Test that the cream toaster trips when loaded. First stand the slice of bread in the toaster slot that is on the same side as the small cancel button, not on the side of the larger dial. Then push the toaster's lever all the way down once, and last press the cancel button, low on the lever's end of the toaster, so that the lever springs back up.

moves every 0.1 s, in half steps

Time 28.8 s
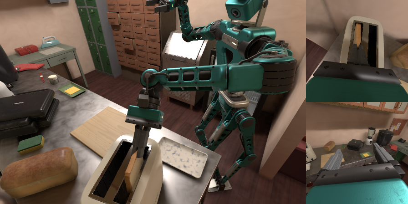C536 R492525517411507454454474585094e561582577 L481594317476567430405500532005e566547337

L494510481500498500500
hold
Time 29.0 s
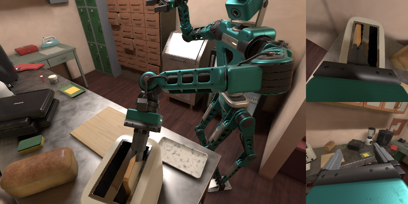C536 R492525517411507454454474585094e561582577 L481595314477567430405500531005e565547337

L500500497
L500500500
hold
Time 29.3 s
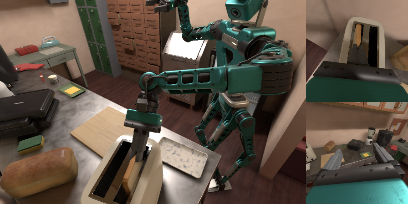C536 R492525517411507454454474585094e561582577 L480595314477567430405500531005e565547337

L500500500500500500521
hold
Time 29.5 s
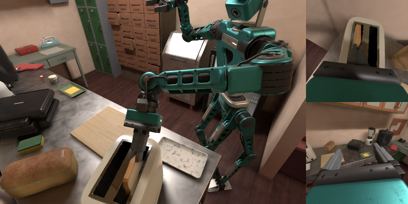C536 R492525517411507454454474585094e561582577 L480595314477567430405500531005e565547337

hold
hold
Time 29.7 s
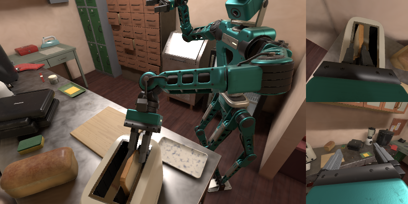C536 R492525517411507454454474585094e561582577 L481595314477567430405500531026e565547337

hold
hold
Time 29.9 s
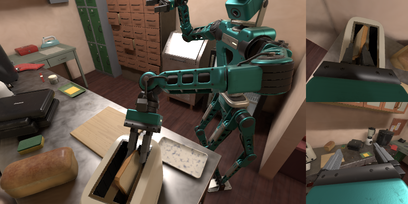C536 R492525517411507454454474585094e561582577 L481595314477567430405500531026e565547337

L500498500
L503492509
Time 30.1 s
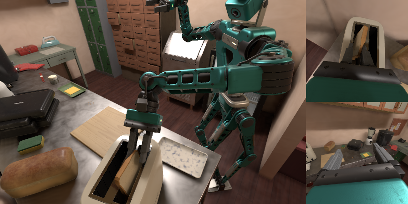C536 R492525517411507454454474585094e561582577 L481595314477567430405500531026e565547337

L505484520
L509478538497500500500e501482504
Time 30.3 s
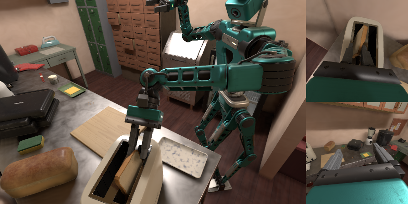C536 R492525517411507454454474585094e561582577 L481593317477567430405500531026e565547337

L510474554496502501500e498478507
L508484570491508503500
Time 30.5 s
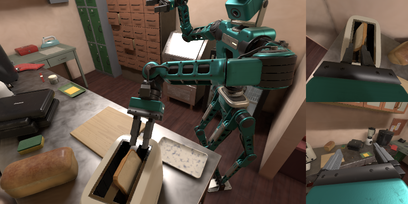C536 R492525517411507454454474585094e561582577 L482590322476566429405500532026e565544338

L507496578487510504474
L504502581484510507500
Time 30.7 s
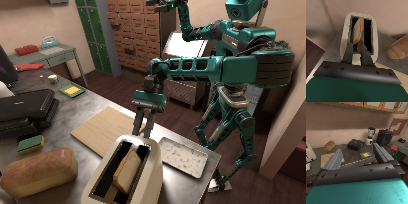C536 R492525517411507454454474585094e561582577 L483590333471561426407500537025e564543339

L504504581486512505500
L502514567489510505500
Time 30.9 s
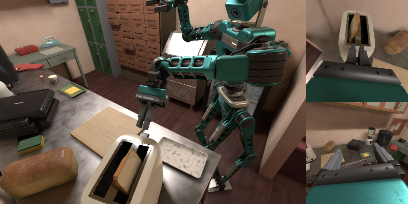C536 R492525517411507454454474585094e561582577 L484590342466556425409500541007e562543341

L500526550493508504500
L499538525496504501500
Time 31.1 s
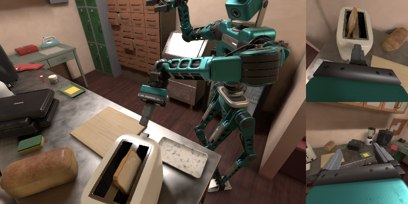C536 R492525517411507454454474585094e561582577 L484594346463554424410500544000e560544342

L497542508e484512509
L497536500e490508507
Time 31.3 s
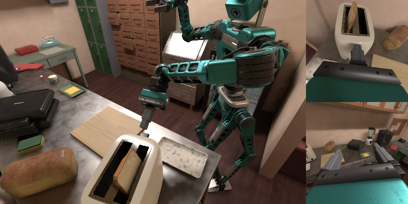C536 R492525517411507454454474585094e561582577 L483598346463553424410500543000e558546343

L497524500500500500500
hold
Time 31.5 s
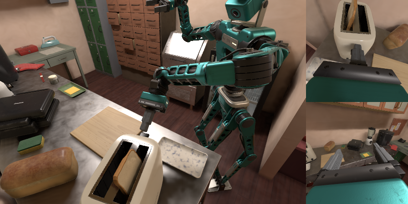C536 R492525517411507454454474585094e561582577 L483600346463553424410500543000e557546344

hold
hold
L500500500
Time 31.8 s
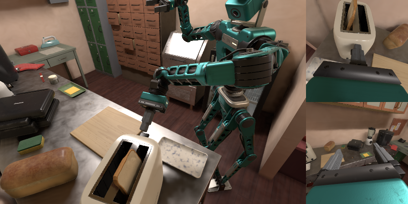C536 R492525517411507454454474585094e561582577 L483600347463553424410500543000e557546344

hold
L500506500
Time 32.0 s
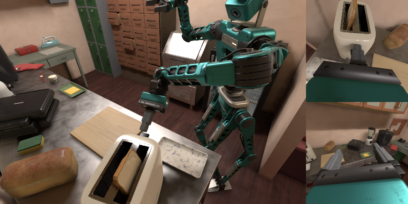C536 R492525517411507454454474585094e561582577 L483601347463553424410500543000e557547344

L500514500
L500528500
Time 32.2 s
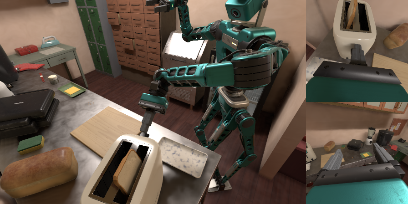C536 R492525517411507454454474585094e561582577 L483603347463553424410500543000e557547344

L500538500
L503550500
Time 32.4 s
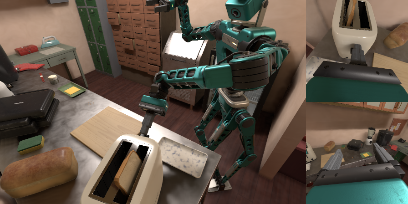C536 R492525517411507454454474585094e561582577 L483605347462552423410499543000e556549344

L503568497
L503576497
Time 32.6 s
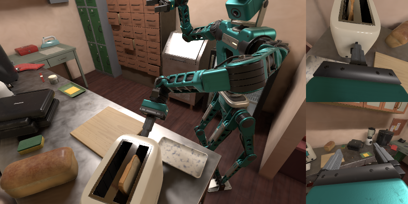C536 R492525517411507454454474585094e561582577 L483611347462551423410499543000e555551345

L501576499
L503570497
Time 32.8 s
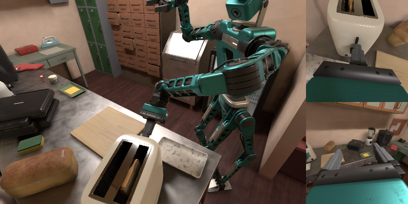C536 R492525517411507454454474585094e561582577 L483615347462550423410498543000e553554346

L504564496
L506558497
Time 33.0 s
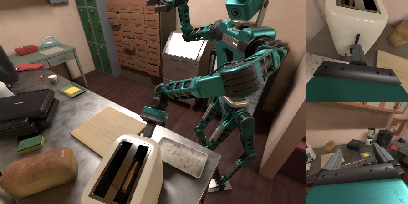C536 R492525517411507454454474585094e561582577 L483617347462550422410498543000e553556346

L506550497e494508505
Le497502503
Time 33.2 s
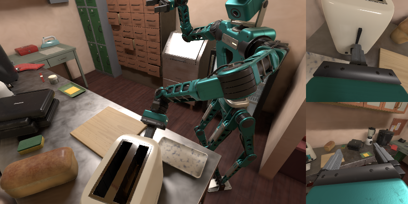C536 R492525517411507454454474585094e561582577 L483622347462551423410499544000e552557347

hold
L503516497
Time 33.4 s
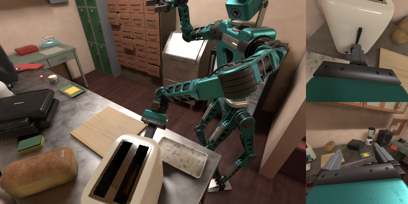C536 R492525517411507454454474585094e561582577 L483622347462552423410499544000e552557347

hold
L503514497
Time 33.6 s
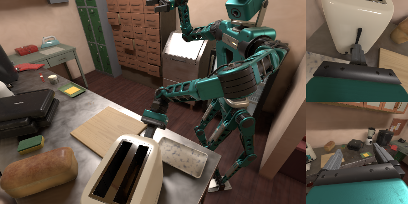C536 R492525517411507454454474585094e561582577 L483622347462552423410499544000e552557347

L504506499
L507498504
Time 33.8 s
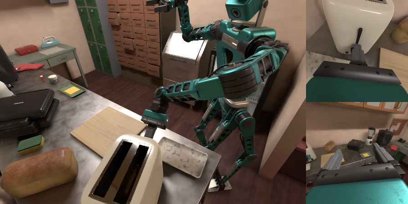C536 R492525517411507454454474585094e561582577 L483622347463552423410500544000e552557347

L515496519
L524500532501500499500
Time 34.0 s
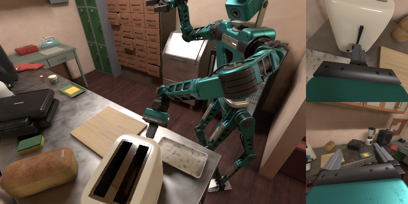C536 R492525517411507454454474585094e561582577 L485621350463553424410500544000e552556347

L527518529506500497500
L526540514510500496500
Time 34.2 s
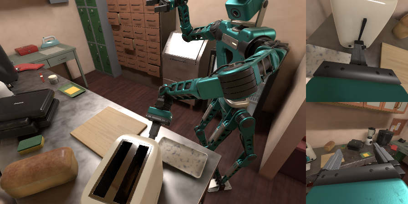C536 R492525517411507454454474585094e561582577 L489624352464556425410500544000e552557347

L524554499511500495500
L519558491513500493500
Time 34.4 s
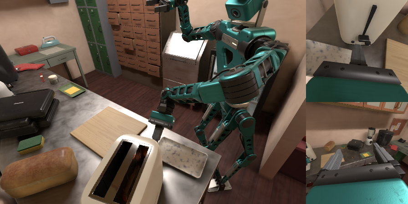C536 R492525517411507454454474585094e561582577 L491630352465560428410500544000e553559345

L509548480509500495500
L502536473506500497500
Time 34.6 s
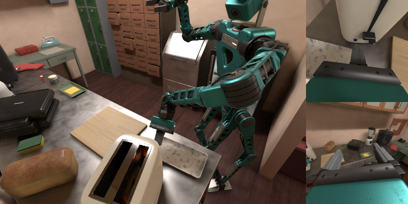C536 R492525517411507454454474585094e561582577 L492635350466562430410500544000e555561344

L497526473
L494518476
